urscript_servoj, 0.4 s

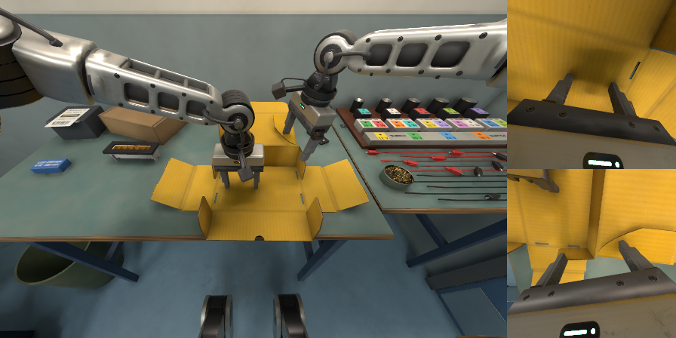R joints 108 35 -107 94 -73 73 -52, 480 -119 92, 5 15 -99, 95 29 10, 95. L joints 106 16 -115 101 -78 68 -102, 401 27 15, 0 0 -100, 2 100 0, 66. Torso joints 302. Base. Head -1 47. Camera 118 -1 375, 68 -1 -73, -2 -100 0
servoj([1.8878, 0.6112, -1.8752, 1.6402, -1.2729, 1.2824, -0.9134]) # right
rq_move(34) # right
servoj([1.8476, 0.2796, -2.0010, 1.7616, -1.3612, 1.1845, -1.7804]) # left
rq_move(101) # left
set_torso([0.302])
set_base([0.000, 0.000, 0.0000])
set_head([-0.0155, 0.8199])

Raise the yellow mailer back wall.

servoj([1.9976, 0.7068, -1.8428, 1.8166, -1.2212, 1.3795, -1.0653]) # right
rq_move(143) # right
servoj([1.8325, 0.2764, -2.0092, 1.7550, -1.3691, 1.1708, -1.7846]) # left
set_torso([0.301])
